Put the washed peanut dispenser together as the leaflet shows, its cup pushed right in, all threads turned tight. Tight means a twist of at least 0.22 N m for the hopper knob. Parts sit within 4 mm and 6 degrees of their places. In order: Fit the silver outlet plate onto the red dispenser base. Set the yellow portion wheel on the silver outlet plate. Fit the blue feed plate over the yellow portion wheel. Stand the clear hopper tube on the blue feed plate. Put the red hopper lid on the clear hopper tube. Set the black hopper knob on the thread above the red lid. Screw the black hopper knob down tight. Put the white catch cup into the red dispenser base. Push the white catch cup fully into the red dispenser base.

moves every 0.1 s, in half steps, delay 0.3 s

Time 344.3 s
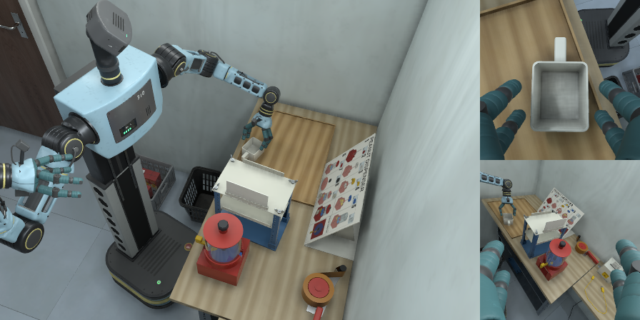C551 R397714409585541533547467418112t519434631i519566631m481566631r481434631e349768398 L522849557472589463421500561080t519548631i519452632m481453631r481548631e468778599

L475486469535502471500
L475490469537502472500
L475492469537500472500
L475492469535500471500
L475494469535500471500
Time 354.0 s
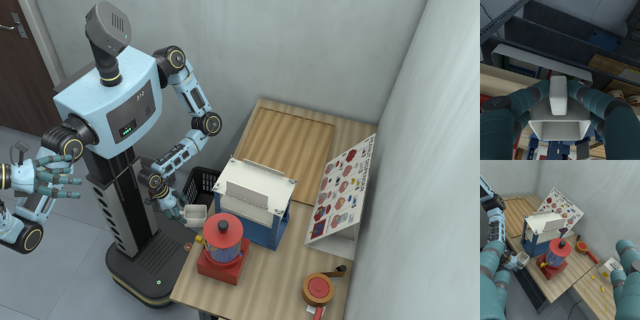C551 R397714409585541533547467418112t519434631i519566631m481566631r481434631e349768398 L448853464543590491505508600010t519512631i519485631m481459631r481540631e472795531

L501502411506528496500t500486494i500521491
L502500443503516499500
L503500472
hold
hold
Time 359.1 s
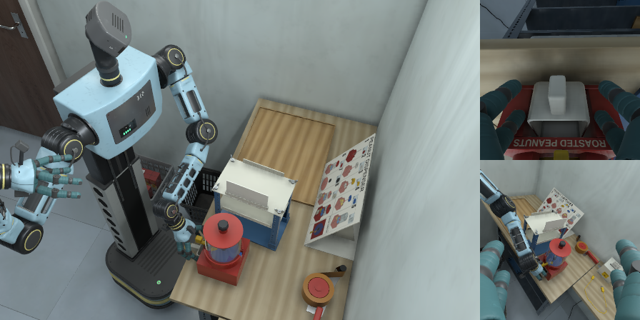C551 R397714409585541533547467418112t519434631i519566631m481566631r481434631e349768398 L465856433543589483535501594079t519547631i519453631m481453631r481548631e469785511

L486516506496496487500m500505500r500495500
L489510503497498489500t500495500i500505500m500505500r500495500
L495506504i500505500m500505500r500495500
Lt500499500i500502500m500502500r500498500
Lt500495500i500507500m500508500r500492500
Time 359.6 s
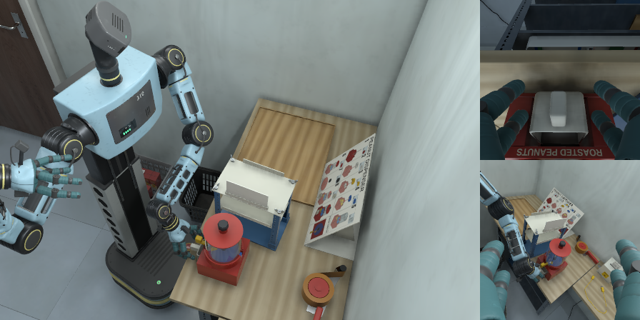C551 R397714409585541533547467418112t519434631i519566631m481566631r481434631e349768398 L461858434549585483533500594069t519542631i519457631m481457631r481543631e465786510

Lt500495500i500505500m500505500r500495500
Lt500495500i500510500m500506500r500490500
Lt500495500i500505500m500505500r500495500
Lt500495500i500505500m500505500r500495500
Lt500498500i500501500m500502500r500499500
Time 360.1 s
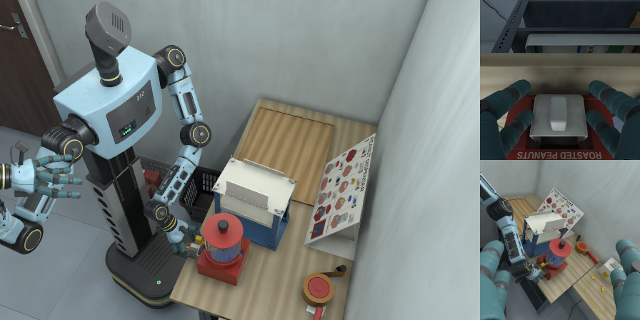C551 R397714409585541533547467418112t519434631i519566631m481566631r481434631e349768398 L461859435551584482533500595057t519536631i519463631m481464631r481536631e464787509

Lt500494499i500511498m500510498r500489498
Lt500498500i500502500m500502500r500498500
Lt500494500i500508499m500508499r500492499
L506498501t500501501i500497501m500498501r500503501
L512498499
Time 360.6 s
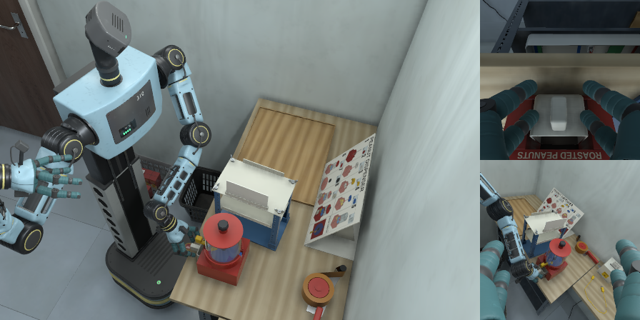C551 R397714409585541533547467418112t519434631i519566631m481566631r481434631e349768398 L461859435551584482533500595044t519530631i519470631m481470631r481530631e464787509

L517498498
L520500497t500501500i500498500
L521500495r500501500
L521498495
L518498496
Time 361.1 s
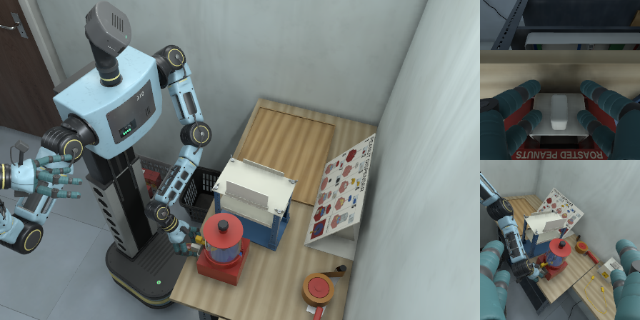C551 R397714409585541533547467418112t519434631i519566631m481566631r481434631e349768398 L462859434551584482533500595041t519529631i519472631m481472631r481528631e464786509

L515498497
L513498497
L510498498
L506498501
hold
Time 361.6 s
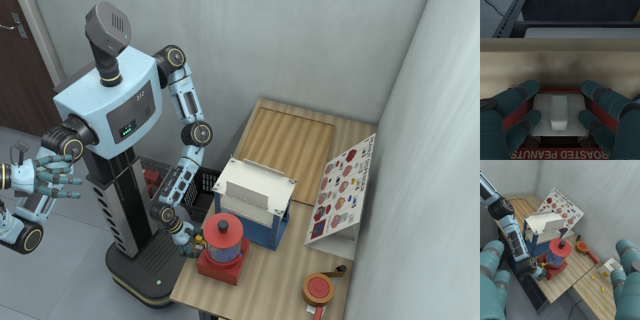C551 R397714409585541533547467418112t519434631i519566631m481566631r481434631e349768398 L466859433551584483533500595042t519529631i519471631m481471631r481529631e465786509

hold
hold
L489486508
L471474512r500501500
L452460518e506498501
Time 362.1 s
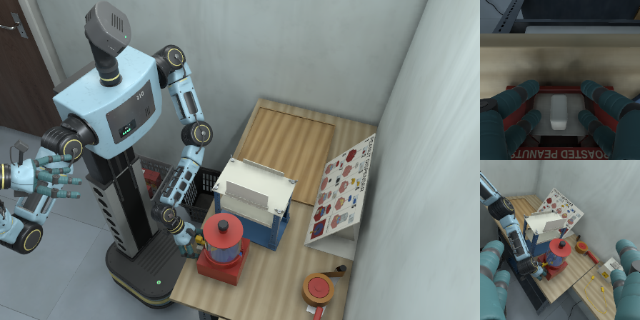C551 R397714409585541533547467418112t519434631i519566631m481566631r481434631e349768398 L467859432551584482533500595042t519529631i519471631m481471631r481529631e465785509

L438450524t500506500i500495500m500494500r500506500
L430442527t500514500i500486500m500486500r500514500
L425438529
L427440528
L438448524
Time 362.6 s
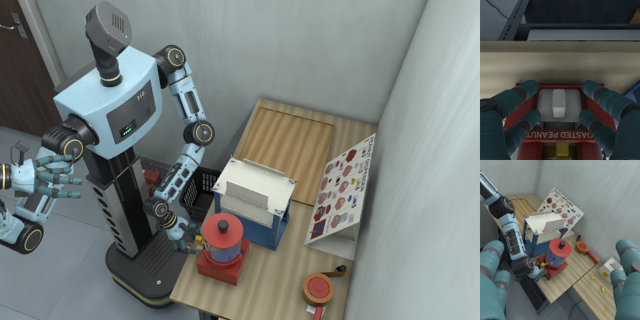C551 R397714409585541533547467418112t519434631i519566631m481566631r481434631e349768398 L460853435551584482533500594047t519532631i519469631m481469631r481531631e467785510

L458466517
hold
hold
L498496504
hold
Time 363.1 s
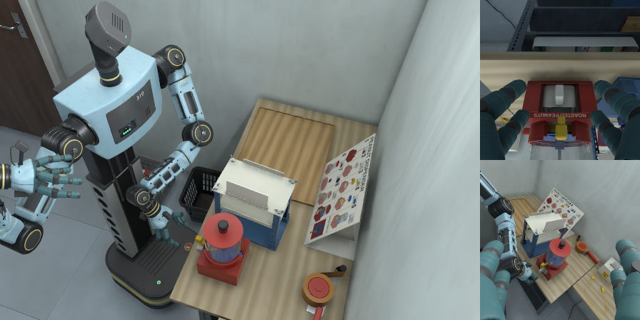C551 R397714409585541533547467418112t519434631i519566631m481566631r481434631e349768398 L447842439551584482533500594069t519543631i519457631m481458631r481543631e466786510

hold
hold
hold
hold
hold
hold
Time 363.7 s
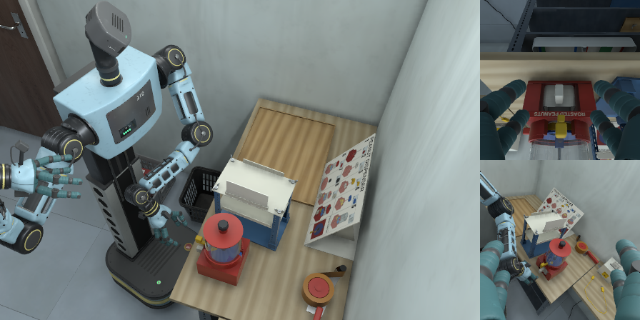C551 R397714409585541533547467418112t519434631i519566631m481566631r481434631e349768398 L447842439551584482533500595069t519543631i519457631m481457631r481543631e465786509

hold
hold
hold
hold
hold
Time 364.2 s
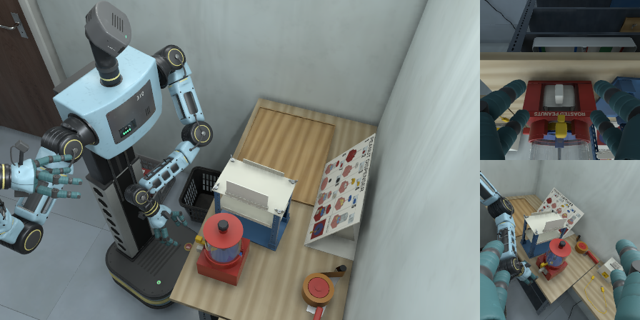C551 R397714409585541533547467418112t519434631i519566631m481566631r481434631e349768398 L447842439551584482533500595069t519543631i519457631m481457631r481543631e465786509

done
